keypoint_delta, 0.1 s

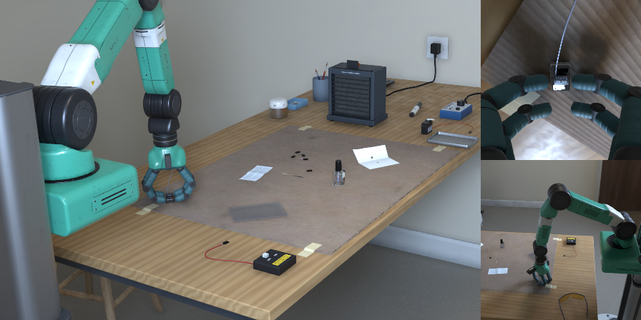R -208 746 1853, 0 100 0, 99 0 17, 23, tips 18 -20 131, 18 19 130, -18 19 130, -18 -19 130. Camera 752, -1 33 94, 100 4 0

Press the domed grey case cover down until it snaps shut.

R500492500504500501496500499t500501500i500500500m500501500r500500500
